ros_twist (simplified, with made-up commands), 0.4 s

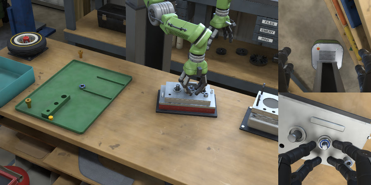R 589 -267 92, 1 -1 -100, 36 93 -1, 30, tips 18 -23 146, 18 23 146, -18 12 146, -18 -14 146. L 386 47 134, 0 0 -100, 0 -100 0, 126, tips 18 74 147, 18 -74 147, -18 -74 147, -18 74 147. Base. Camera 1491 -1130 984, -67 44 -60, 54 84 2

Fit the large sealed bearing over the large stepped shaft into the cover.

right_twist: {linear: {x: 0.000, y: 0.000, z: 0.000}, angular: {x: 0.00, y: 0.00, z: 0.00}}
right_gripper: {position: 0.027}
right_thumb: {thumb_x: 0.000, thumb_y: 0.008, thumb_z: 0.000}
right_index: {index_x: 0.000, index_y: -0.011, index_z: 0.000}
right_middle: {middle_x: 0.000, middle_y: 0.006, middle_z: 0.000}
right_ring: {ring_x: 0.000, ring_y: -0.003, ring_z: 0.002}
left_twist: {linear: {x: 0.000, y: 0.000, z: 0.000}, angular: {x: 0.00, y: 0.00, z: 0.00}}
left_gripper: {position: 0.126}
left_thumb: {thumb_x: 0.000, thumb_y: 0.000, thumb_z: 0.000}
left_index: {index_x: 0.000, index_y: 0.000, index_z: 0.000}
left_middle: {middle_x: 0.000, middle_y: 0.000, middle_z: 0.000}
left_ring: {ring_x: 0.000, ring_y: 0.000, ring_z: 0.000}
cmd_vel: {linear: {x: 0.000, y: 0.000}, angular: {z: 0.000}}
